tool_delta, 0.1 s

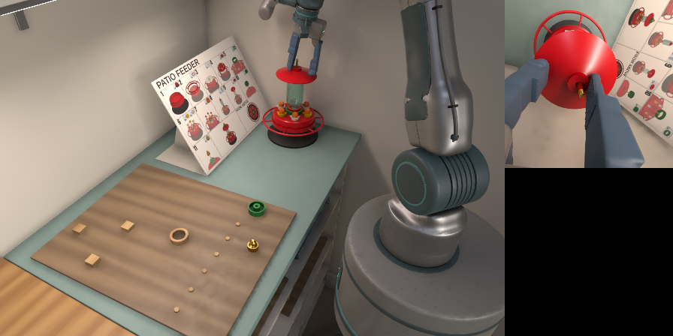R 115 452 1092, -18 98 7, -90 -20 39, 53. Base. Camera 694, -1 61 79, 100 1 0

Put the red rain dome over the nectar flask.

R500501492500500500500 B500500500
